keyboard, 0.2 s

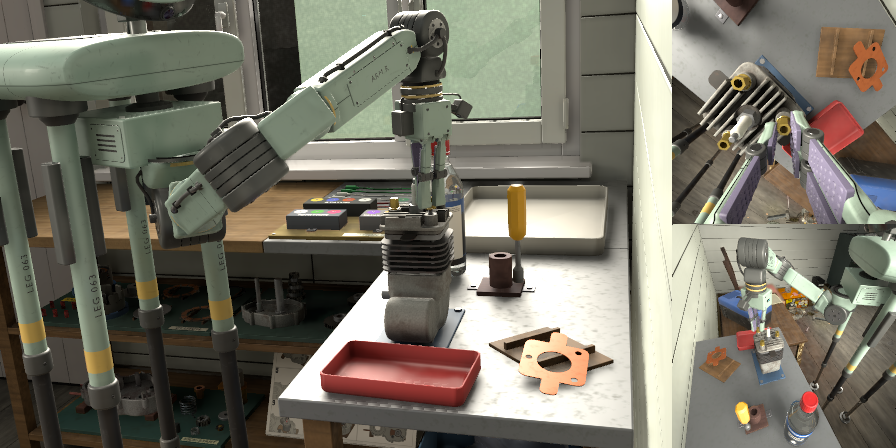R 119 296 1238, 0 100 0, 44 0 -90, 14. Base. Camera 536, -2 26 97, 100 8 0

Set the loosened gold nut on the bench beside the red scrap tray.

> d2 r13 s8 e4 x6
